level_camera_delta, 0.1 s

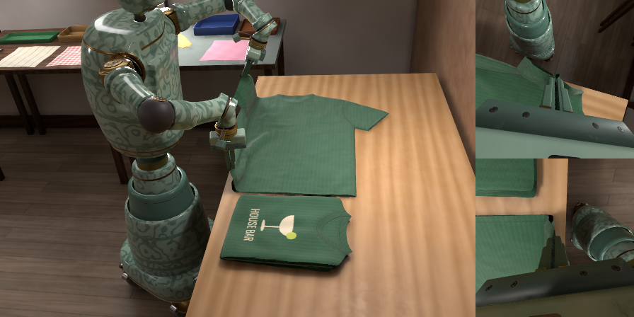R -110 904 1310, -1 100 1, -100 -1 -4, 3. L -49 802 1782, -42 91 7, 9 -3 100, 4. Base. Camera 993, -5 56 83, 100 10 0

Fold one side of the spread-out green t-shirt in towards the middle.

R520499496499515503497 L555497490496511500502 B500500500
